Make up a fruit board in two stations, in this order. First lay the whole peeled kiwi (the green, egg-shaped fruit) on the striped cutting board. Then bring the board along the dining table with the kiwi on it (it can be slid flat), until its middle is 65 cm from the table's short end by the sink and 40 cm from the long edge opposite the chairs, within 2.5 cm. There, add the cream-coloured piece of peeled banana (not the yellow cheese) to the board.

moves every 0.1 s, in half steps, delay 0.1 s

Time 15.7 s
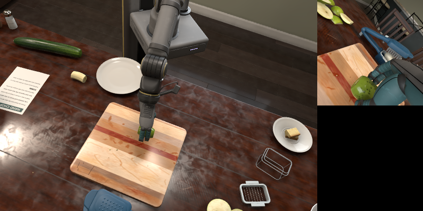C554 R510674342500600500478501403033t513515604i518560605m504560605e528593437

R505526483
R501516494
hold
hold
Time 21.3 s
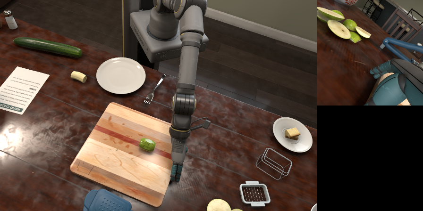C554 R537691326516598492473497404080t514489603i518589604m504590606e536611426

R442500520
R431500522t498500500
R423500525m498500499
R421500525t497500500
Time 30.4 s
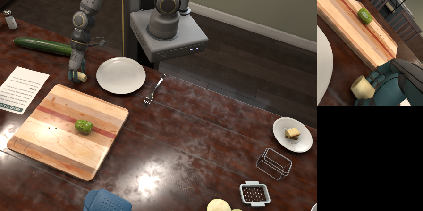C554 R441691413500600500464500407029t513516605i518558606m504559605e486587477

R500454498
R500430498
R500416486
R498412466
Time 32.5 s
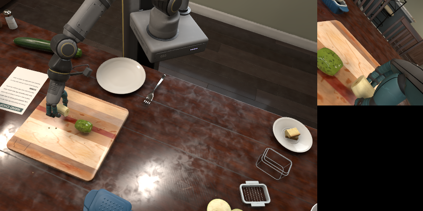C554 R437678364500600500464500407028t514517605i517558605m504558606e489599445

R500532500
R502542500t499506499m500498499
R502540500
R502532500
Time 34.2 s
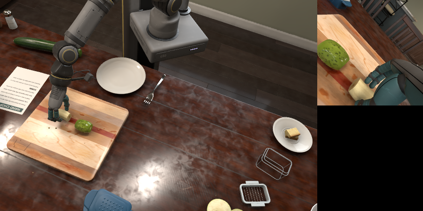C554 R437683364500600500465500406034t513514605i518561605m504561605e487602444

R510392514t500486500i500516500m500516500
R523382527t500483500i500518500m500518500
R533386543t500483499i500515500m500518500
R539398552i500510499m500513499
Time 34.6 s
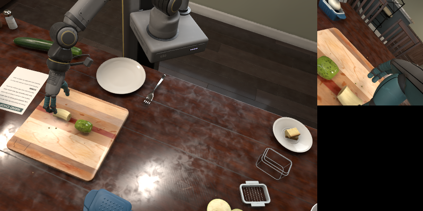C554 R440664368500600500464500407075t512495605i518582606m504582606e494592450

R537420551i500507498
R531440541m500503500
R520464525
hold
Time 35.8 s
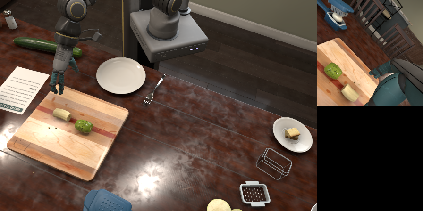C554 R445652375500600500464500407080t512489603i518586605m504590605e501584458

hold
hold
hold
hold
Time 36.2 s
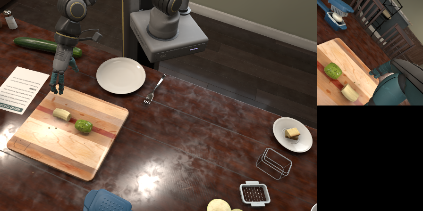C554 R445652375500600500464500407080t512489603i518586605m504590605e501584458

hold
hold
hold
hold
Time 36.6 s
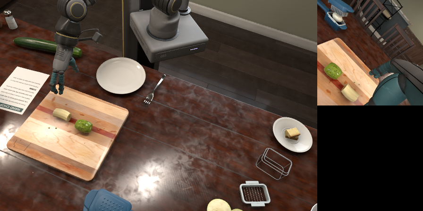C554 R445652375500600500464500407080t512489603i518586605m504590605e501584458

hold
hold
hold
hold
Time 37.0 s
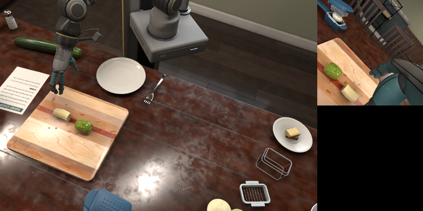C554 R445652375500600500464500407080t512489603i518586605m504590605e501584458

done
